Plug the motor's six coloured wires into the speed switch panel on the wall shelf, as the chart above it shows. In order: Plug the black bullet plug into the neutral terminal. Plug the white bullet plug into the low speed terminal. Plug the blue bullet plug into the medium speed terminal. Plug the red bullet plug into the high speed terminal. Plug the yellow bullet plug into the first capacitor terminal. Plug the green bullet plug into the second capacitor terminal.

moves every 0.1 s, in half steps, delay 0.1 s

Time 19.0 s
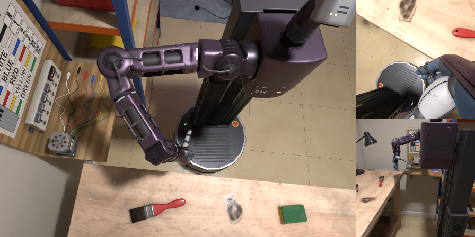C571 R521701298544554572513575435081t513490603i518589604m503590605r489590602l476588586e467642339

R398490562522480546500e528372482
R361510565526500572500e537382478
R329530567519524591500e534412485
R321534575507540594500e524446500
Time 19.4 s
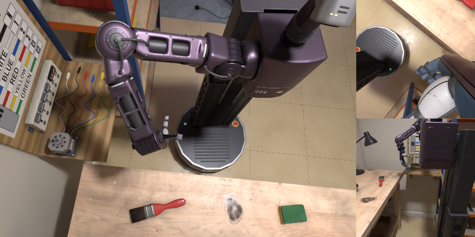C571 R493701313516553583484585449081t513490603i518589604m503590605r490590602l476588586e474614338

R337524578496540582500e514466518
R359512579490536573500e509476522
R375502582489530566500e509480524
R387492584487526560500e510480527
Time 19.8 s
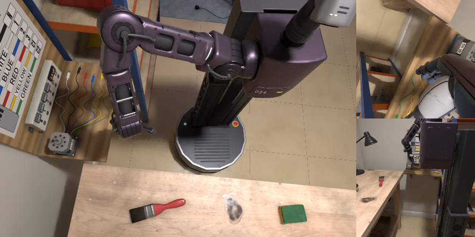C571 R461706328507561579431560459081t513490603i518589604m503590605r490590602l476588586e476607342

R400486585488522554500e508484526
R413482585489518548500
R428480583490514540500
R441478578491512533500
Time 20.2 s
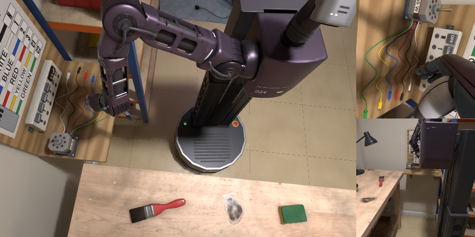C571 R441702345495567574410529467081t513490603i518589604m503590605r490590602l476588586e478604347

R452478573491510529500e508490521
R463478564491508524500e508492517
R471480557493506519500e506494516
R476480551495504515500e506494516
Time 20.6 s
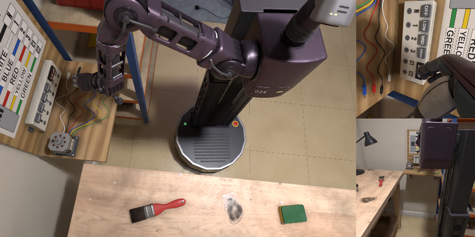C571 R431699357488570570405512472081t513490603i518589604m503590605r490590602l476588586e480602350

R484484543497504512500e504496511
R489488532498502510500e503498508
R493490523498502508500e501500507
R498494514e500500504
